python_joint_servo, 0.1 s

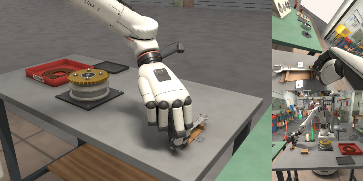R joints 28 27 98 -70 74 95, 510 -411 28, -1 -10 -99, -44 -89 9, 6, tips 21 59 173, 36 84 180, 7 89 181, -14 61 79, -31 60 72. Torso joints 409. Base. Camera 18 -751 409, 66 64 -39, 69 -73 -1
arm.servo_j([0.481, 0.472, 1.704, -1.220, 1.296, 1.662])
arm.gripper.move(0.006)
arm.move_thumb(0.021, 0.059, 0.173)
arm.move_index(0.036, 0.084, 0.180)
arm.move_middle(0.007, 0.089, 0.181)
arm.move_ring(-0.014, 0.061, 0.079)
arm.move_little(-0.031, 0.060, 0.072)
torso.move(0.409)
base.move(0.000, 0.000, 0.000)

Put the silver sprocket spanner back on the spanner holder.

arm.servo_j([0.481, 0.473, 1.704, -1.219, 1.296, 1.662])
arm.gripper.move(0.000)
arm.move_thumb(0.023, 0.072, 0.168)
arm.move_index(0.034, 0.077, 0.178)
arm.move_middle(0.007, 0.080, 0.177)
arm.move_ring(-0.015, 0.062, 0.078)
arm.move_little(-0.030, 0.059, 0.073)
